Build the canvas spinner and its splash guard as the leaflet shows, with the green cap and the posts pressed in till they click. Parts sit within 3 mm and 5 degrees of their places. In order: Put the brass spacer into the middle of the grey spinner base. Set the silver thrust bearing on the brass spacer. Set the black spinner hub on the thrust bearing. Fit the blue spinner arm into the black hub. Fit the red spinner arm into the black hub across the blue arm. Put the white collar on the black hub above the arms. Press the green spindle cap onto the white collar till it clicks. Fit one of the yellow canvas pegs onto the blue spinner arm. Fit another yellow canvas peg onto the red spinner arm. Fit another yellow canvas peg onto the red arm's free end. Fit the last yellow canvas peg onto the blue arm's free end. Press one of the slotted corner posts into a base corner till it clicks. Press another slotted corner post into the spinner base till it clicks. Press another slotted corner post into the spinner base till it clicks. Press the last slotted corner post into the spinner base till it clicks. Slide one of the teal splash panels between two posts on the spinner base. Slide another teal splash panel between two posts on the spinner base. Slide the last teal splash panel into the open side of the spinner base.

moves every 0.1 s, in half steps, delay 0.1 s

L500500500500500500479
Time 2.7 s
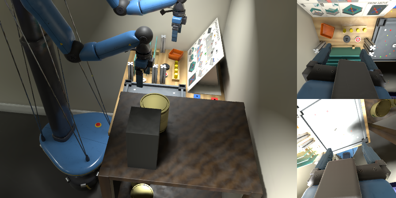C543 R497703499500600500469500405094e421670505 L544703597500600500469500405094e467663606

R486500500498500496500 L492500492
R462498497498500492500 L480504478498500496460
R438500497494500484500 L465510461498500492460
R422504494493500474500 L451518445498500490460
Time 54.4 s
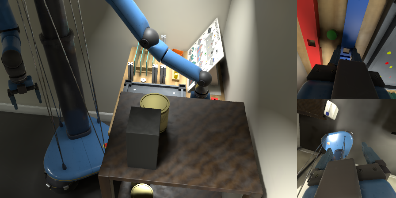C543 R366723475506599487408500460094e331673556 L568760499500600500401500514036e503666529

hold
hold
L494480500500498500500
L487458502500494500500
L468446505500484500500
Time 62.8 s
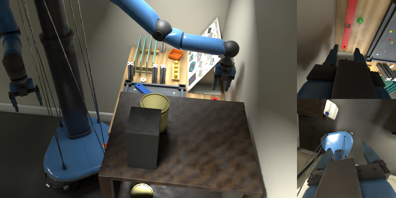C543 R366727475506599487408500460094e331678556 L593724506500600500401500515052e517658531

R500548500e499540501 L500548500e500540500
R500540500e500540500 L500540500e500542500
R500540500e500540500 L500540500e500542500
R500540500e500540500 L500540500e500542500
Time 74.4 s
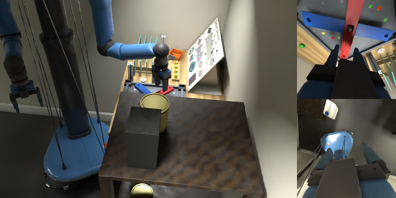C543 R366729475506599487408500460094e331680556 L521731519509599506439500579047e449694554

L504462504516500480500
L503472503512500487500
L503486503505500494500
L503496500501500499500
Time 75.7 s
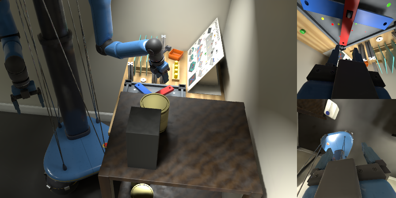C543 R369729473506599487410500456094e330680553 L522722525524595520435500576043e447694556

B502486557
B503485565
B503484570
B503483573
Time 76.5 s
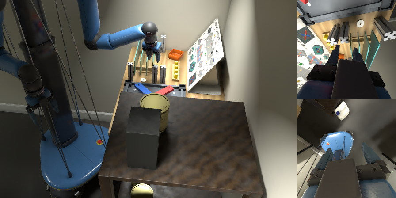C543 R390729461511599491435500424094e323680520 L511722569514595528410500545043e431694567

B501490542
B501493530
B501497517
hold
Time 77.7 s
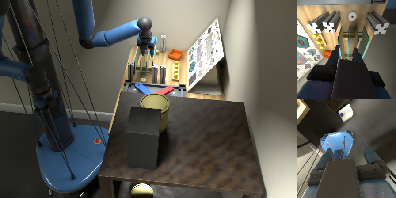C543 R397729459512599492444500417094e324680508 L503723578508597525405501530043e424694570

L478534454473480507500
L478536454473480507500
L483542465476484504500
L488552478482488503500
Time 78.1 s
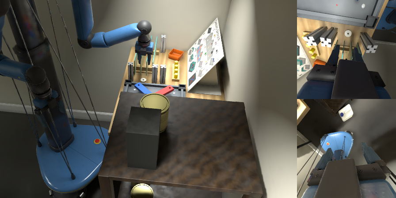C543 R398729459512599492444500417094e324680508 L498731568501600506401500516043e421694570

L495570489
L499584496
L500584500
L501570502
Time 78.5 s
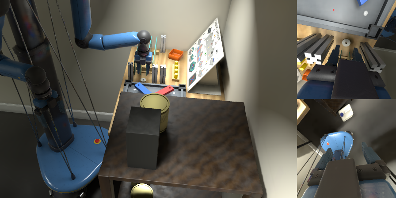C543 R397729459512599492444500417094e324680508 L497748566500600501401500512043e418694570

L500540500
L500512500
hold
hold
hold
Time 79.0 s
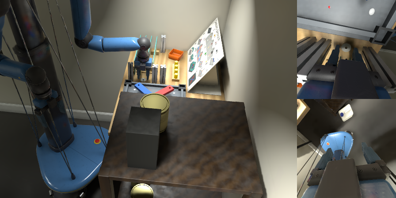C543 R398729459512599492444500417094e324680508 L497755566500600501401500512043e417694571

L500518500498500501500
L500534500498498501480
L502524499
hold
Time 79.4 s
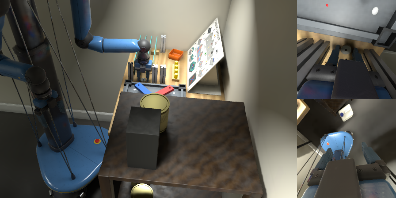C543 R398729459512599492444500417094e324680508 L497760566500600500401500511043e418694570

hold
hold
hold
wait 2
L500472500
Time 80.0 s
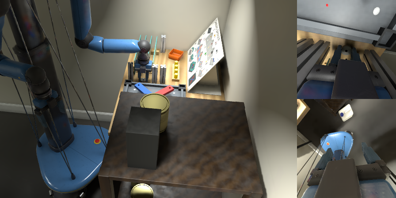C543 R398729459512599492444500417094e324680508 L497760566500600500401500511032e418694570

L500442500
L499420498
L501410496500498500500
L504418483500490500500
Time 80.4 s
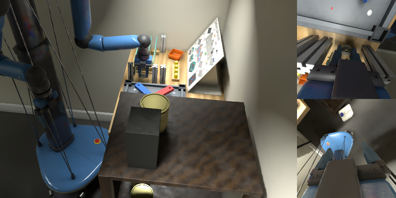C543 R398729459512599492444500417094e324680508 L497749566500600500401500511032e417694570

L507438465500480500500
L514458443499472502500
L518472425499466502500
L519484414500464500500
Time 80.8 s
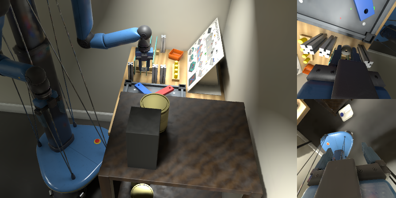C543 R397729459512599492444500417094e324680508 L499734558500600500400500497032e422694571

L519490413500464500500
L520492410498464501500
L520494410498462499500
L521494412498462499500
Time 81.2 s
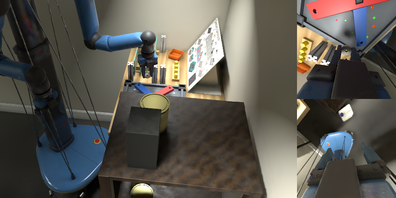C543 R398729459512599492444500417094e324680508 L503732539500600500405500470032e432694568

L521494412498464501500
L520496410498466501500
L519498414498470501500
L513508439498482501500
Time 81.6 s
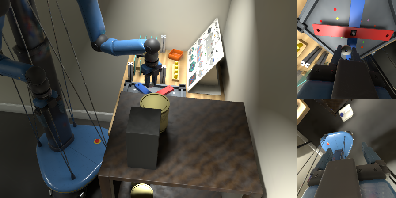C543 R398729459512599492444500417094e324680508 L507731519500600500416500445032e442692560

L507518465
L503514487499498498500
hold
hold
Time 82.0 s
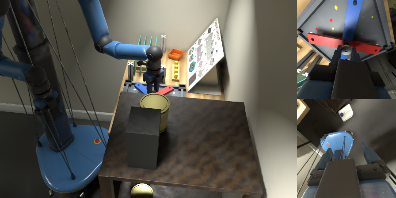C543 R398729459512599492444500417094e324680508 L509733510500600500422500438032e446691556

hold
L502506499
L502512499
L500512500
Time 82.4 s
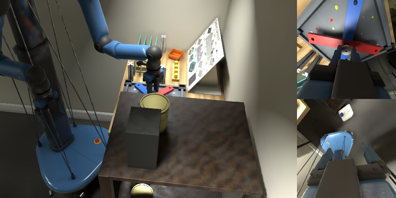C543 R397729459512599492444500417094e324680508 L509734510501600500422500438032e445691556

L499512502
L498516501
L500518500
L498520501
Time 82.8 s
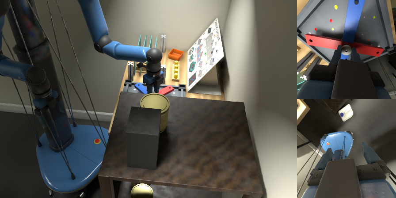C543 R398729459512599492444500417094e324680508 L509737510501600500422500438032e445691556

L498516501500500500513
L498508501
hold
L500500500
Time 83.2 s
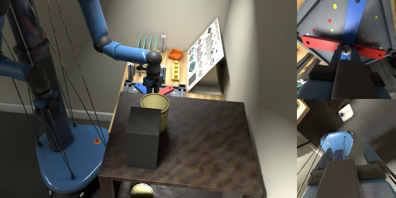C543 R398729459512599492444500417094e324680508 L509740510501600500422501438039e444691557

hold
hold
hold
L502476499
L508452498498500501497
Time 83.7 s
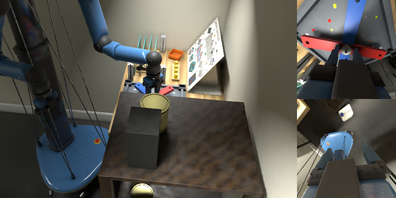C543 R398729459512599492444500417094e324680508 L509740510501600500422501438045e445691556

L527450491498498499500
L549458483495496497500
L574460475492492494500
L593462468489488490500
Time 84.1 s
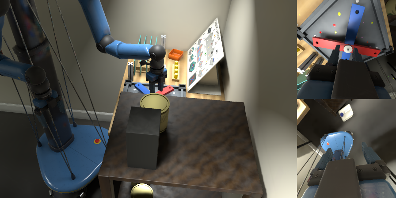C543 R397729459512599492444500417094e324680508 L515730508502600497422500437042e450689553

L599466466489488488500
L599468466489488488500
L601468466489488488497
L601470466489488488500
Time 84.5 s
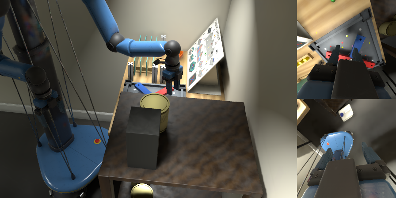C543 R398729459512599492444500417094e324680508 L536723500510599490429500430042e464682547

L601472468488488487500
L601474466488488487500
L603476465490488486500
L601478468491488488500
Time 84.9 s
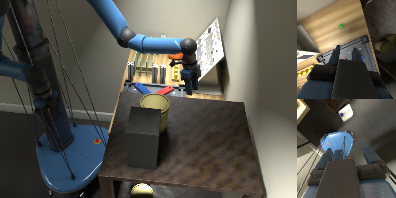C543 R398729459512599492444500417094e324680508 L559717492520597483435500424039e478672541

L584488474494492491500
L561500480497496495500
L532504488
hold
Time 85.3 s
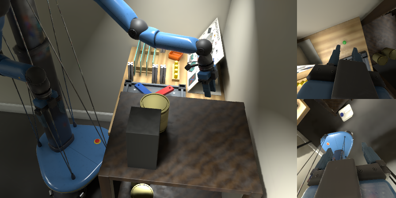C543 R398729459512599492444500417094e324680508 L577714486526594480440500420039e491657536

L498500501499500498500
hold
hold
L500502500
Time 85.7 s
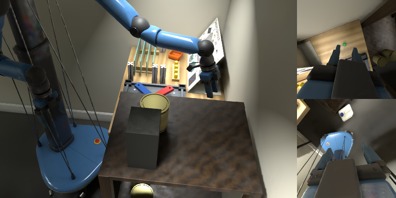C543 R397729459512599492444500417094e324680508 L578714486527594480440500420039e492655535

R500506500e500508500 L500508500e500506500
R500518500e500520500 L500518500e500518500
R500532500e500532500 L500530500e500532500
R500542500e500538500 L500542500e500538500
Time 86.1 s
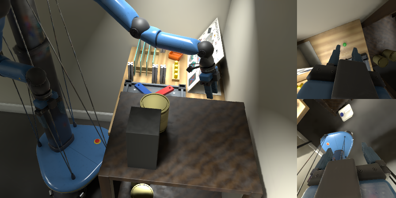C543 R398731459512599492444500417094e324681508 L578716486527594480440500420039e492657535

R500550500e498540501 L500552500e502538499
R500546500e498540501 L500546500e500540500
R500542500e500540500 L500540500e500540500
R500538500e500540500 L500536500e500540500
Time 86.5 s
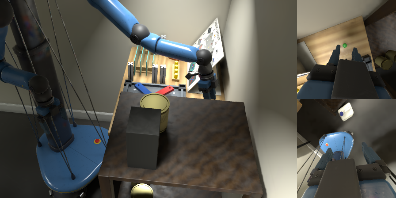C543 R398741459512599492444500417094e324690508 L578727486527594480440500420039e492666535

R500536500e500540500 L500538500e500540500
R500538500e500540500 L500538500e500540500
R500538500e500540500 L500538500e500540500
R500540500e500540500 L500540500e500540500
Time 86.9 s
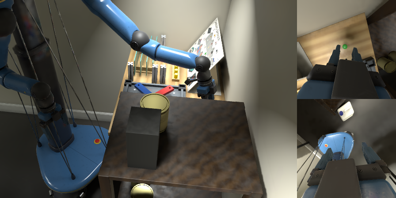C543 R398750459512599492444500417094e324699508 L578736486527594480440500420039e492675535

R500538500e500540500 L500538500e500540500
R500540500e500540500 L500540500e500540500
R500540500e500540500 L498538501e500540500
R500538500e500538500 L498536501e500540500
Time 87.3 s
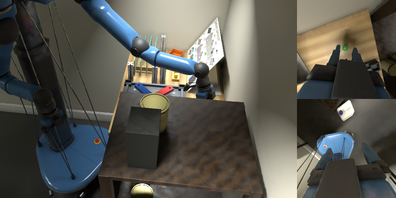C543 R398759459512599492444500417094e324708508 L578745486527594480440500420039e492684535

R498530501e500538500 L500530500e500540500
R498518501e500534500 L500520500e500534500
hold
hold
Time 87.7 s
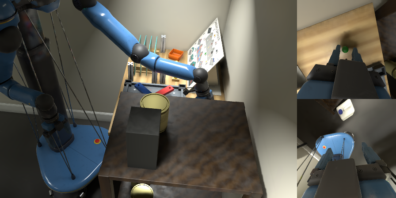C543 R397766459512599492444500417094e324716508 L578751486527594480440500420039e492692535

hold
hold
hold
L502516501
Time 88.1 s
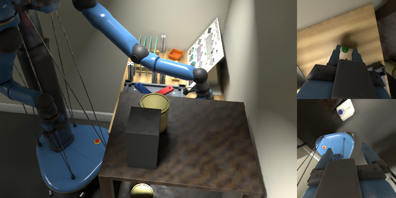C543 R397766459512599492444500417094e324717508 L578751486527594480440500420039e492692535

L502530501
L501532502
L501526502
L500516500
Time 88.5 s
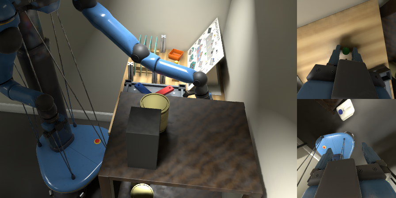C543 R397766459512599492444500417094e324717508 L579757486527594480440500420039e492691535

R500500500
L500500500
L500500500500500500474
hold
hold
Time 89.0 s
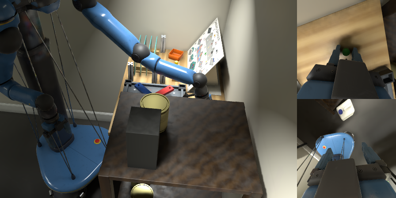C543 R397766459512599492444500417094e324717508 L579759486527594479440500420039e493691535

hold
hold
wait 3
R500498500 L500496500
R500490500e500490500 L500488500e500490500
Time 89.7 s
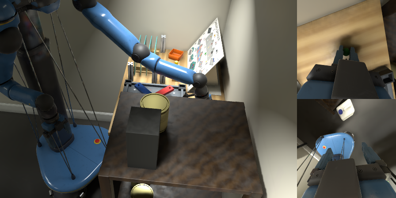C543 R398766459512599492444500417094e324717508 L579759486527594479440500420023e493691535

R500478500e500478500 L500478500e500478500
R500468500e500466500 L500468500e500466500
R500460500e500460500 L499460502e500462500
R500452500e500458500 L498452501e498460501
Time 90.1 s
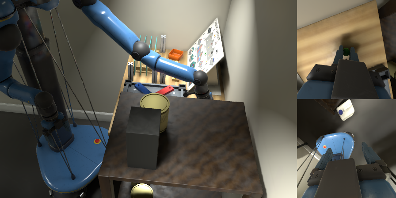C543 R398761459512599492444500417094e325712508 L579754486527594479440500420023e493686535

R500448500e500460500 L500448500e498462501
R500452500e500460500 L500452500e500462500
R500458500e500460500 L500458500e500460500
R498464501e498460501 L500462500e500460500
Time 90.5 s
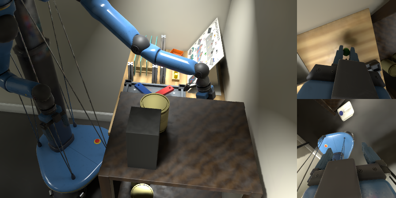C543 R398750459512599492444500417094e325703508 L579743486527594479440500420023e492678535

R500462500e500460500 L500460500e500460500
R500460500e500460500 L498460501e500460500
R500460500e500458500 L500460500e500458500
R498460501e498458501 L500460500e500458500
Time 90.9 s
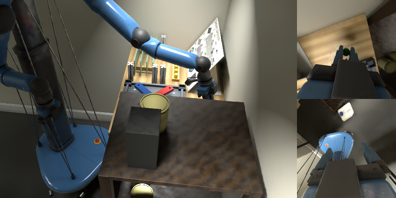C543 R398742459512599492444500417094e325694508 L579734486527594480440500420023e492669535

R500458500e500458500 L500458500e500460500
R500460500e500460500 L500460500e500460500
R500460500e500460500 L500460500e500460500
R500462500e500460500 L500460500e500460500
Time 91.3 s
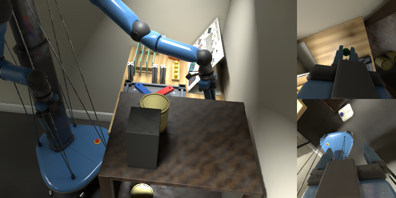C543 R398732459512599492444500417094e325685508 L579725486527594479440500420023e493660535

R500460500e500460500 L498460501e500460500
R500458500e500458500 L498460501e500460500
R500458500e500458500 L500458500e500458500
R500460500e498458501 L500460500e500458500
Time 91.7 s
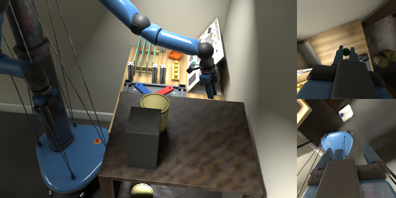C543 R398723459512599492444500417094e325676508 L579716486527594480440500420023e492651535

R500466500e498458501 L500466500e502456499
R498476501e498464501 L500476500e502462499
R500488500e498480501 L500486500e502478499
hold
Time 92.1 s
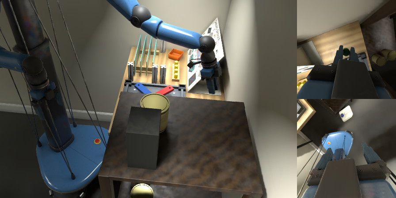C543 R398716459512599492444500417094e325667508 L579709486527594479440500420023e493641535

hold
hold
hold
L479502507
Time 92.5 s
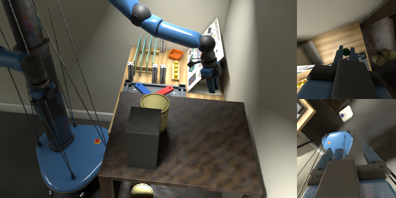C543 R398716459512599492444500417094e325667508 L579709486527594480440500420023e493641535

L455508516
L431516522
L418520525
L411524529
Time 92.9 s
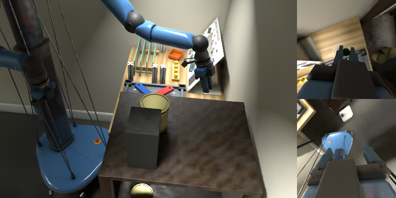C543 R398716459512599492444500417094e325667508 L570711489528594479440500420023e483653539

L411524529
L411526529
L411528529
L411528529
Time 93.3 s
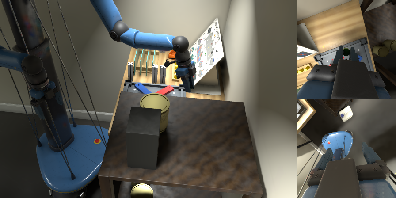C543 R398716459512599492444500417094e325667508 L550716496528594479440500420023e465669547

L412528527
L412530527
L412530529
L414532528
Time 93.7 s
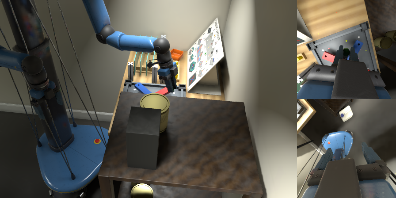C543 R398716459512599492444500417094e325667508 L531722502528594479440500420023e447677556

L420534527
L437532520
L456530513
L477518508
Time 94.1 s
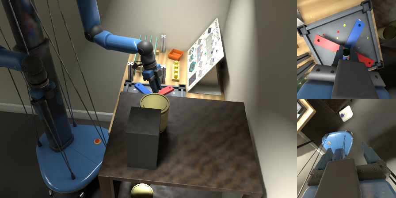C543 R398716459512599492444500417094e325667508 L514729508528594480440500420023e432681566

R500500500
hold
L501500498
hold
